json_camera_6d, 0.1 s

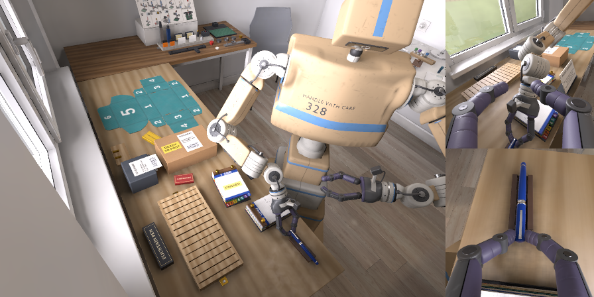R 251 305 968, 32 93 20, -82 38 -43, 6, tips 0 -11 145, 0 11 146. L 321 110 814, -94 -10 33, 32 -59 74, 29, tips 0 23 146, 0 -23 147. Base. Camera 914, 7 -69 -72
{"right": {"position": [0.251, 0.305, 0.968], "rotation": [0.476, 0.022, -0.879, -0.818, 0.379, -0.433], "gripper": 0.006, "thumb": [0.000, -0.011, 0.145], "index": [0.000, 0.011, 0.146]}, "left": {"position": [0.321, 0.110, 0.814], "rotation": [-0.121, -0.802, -0.585, 0.321, -0.590, 0.741], "gripper": 0.029, "thumb": [0.000, 0.023, 0.146], "index": [0.000, -0.023, 0.147]}, "base": [0.000, 0.000, 0.000]}

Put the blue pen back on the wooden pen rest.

{"right": {"position": [0.251, 0.307, 0.969], "rotation": [0.476, 0.020, -0.879, -0.817, 0.379, -0.434], "gripper": 0.000, "thumb": [0.000, 0.012, 0.132], "index": [0.000, -0.024, 0.124]}, "left": {"position": [0.322, 0.111, 0.814], "rotation": [-0.122, -0.802, -0.585, 0.321, -0.590, 0.741], "gripper": 0.030, "thumb": [0.000, 0.023, 0.146], "index": [0.000, -0.023, 0.147]}, "base": [0.000, 0.000, 0.000]}
